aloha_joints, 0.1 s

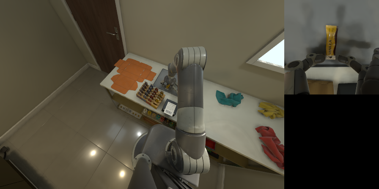R joints -25 54 -9 90 -4 44 96, 626 170 819, -1 -6 -100, -7 -100 6, 35, tips 0 -31 158, 30 125 157, 0 28 160, -30 124 157. Torso joints 806. Base. Camera 1 184 1658, 45 21 -87, 41 -91 0
[-0.434, 0.941, -0.161, 1.579, -0.078, 0.766, 1.682, 0.23, 0.000, -0.031, 0.158, 0.030, 0.125, 0.157, 0.000, 0.028, 0.160, -0.030, 0.124, 0.157, 0.806, 0.000, 0.000, 0.000]

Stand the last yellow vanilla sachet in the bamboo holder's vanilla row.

[-0.433, 0.963, -0.159, 1.573, -0.068, 0.746, 1.690, 0.23, 0.000, -0.031, 0.158, 0.030, 0.125, 0.158, 0.000, 0.028, 0.160, -0.030, 0.124, 0.158, 0.806, 0.000, 0.000, 0.000]
